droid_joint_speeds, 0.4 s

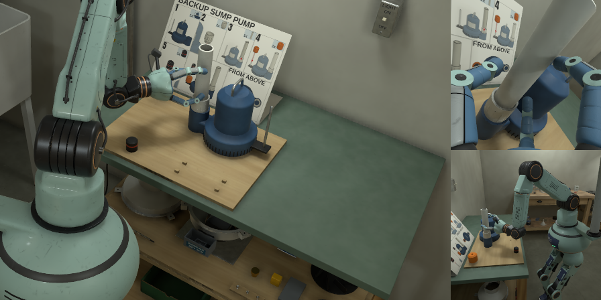R joints -10 46 120 62 -86 81, 528 -130 193, 61 -79 -2, -79 -61 3, 76, tips 0 -43 149, 42 25 147, -38 25 147. Torso joints 291. Base. Camera -870 -449 1157, 75 11 -65, 24 -96 11

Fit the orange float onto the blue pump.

[0.02, -0.73, 0.54, -0.70, 1.16, -0.75, 0.38, 0.000, 0.010, 0.003, -0.012, -0.007, 0.001, 0.017, -0.012, 0.000, 0.000, 0.000, 0.000, 0.000]
